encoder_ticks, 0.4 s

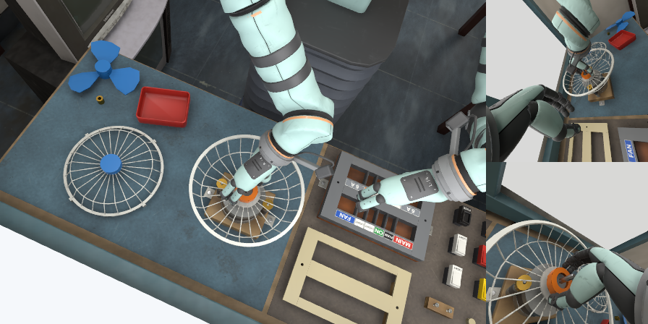R joints 108 13 -123 82 99 -75 155, 513 -19 138, -1 0 -100, 82 -58 -1, 49, tips 13 8 104, 20 70 105, 6 69 105. L joints 34 30 -5 111 96 -119 25, 476 184 244, 0 0 -100, -61 79 -1, 21, tips 12 -23 104, 20 -56 106, 5 -56 105. Torso joints 298. Base. Camera 714 -15 756, -38 -5 -93, -38 92 11
3278,2192,649,2982,3171,1197,3812,49,13,8,104,20,70,105,6,69,105,2439,2386,1996,3306,3145,690,2327,21,12,-23,104,20,-56,106,5,-56,105,298,0,0,2048

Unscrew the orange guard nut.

3259,2114,653,2818,3418,1042,3957,35,13,14,104,20,62,105,5,64,105,2440,2387,1996,3308,3147,688,2331,22,12,-22,104,20,-56,106,5,-57,105,297,0,0,2048
